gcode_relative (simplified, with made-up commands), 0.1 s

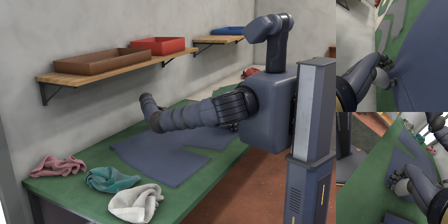R 383 -179 16, 1 1 -100, -22 97 1, 0, tips 17 44 122, 22 58 126, 5 57 126, -13 51 122, -28 53 109. L 733 86 16, 27 5 -96, -38 92 -6, 38, tips 14 -22 124, 21 -76 125, 4 -75 125, -13 -75 122, -28 -77 110. Base. Camera -634 1004 647, 76 -56 -32, -61 -79 -5

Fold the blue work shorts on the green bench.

T2 G91 G1 X0.0 Y0.0 Z0.0 A0.0 B0.0 C0.0 S46.0
T2 M100 (thumb) 0.4 -1.7 0.0
T2 M100 (ring) 0.0 1.3 0.1
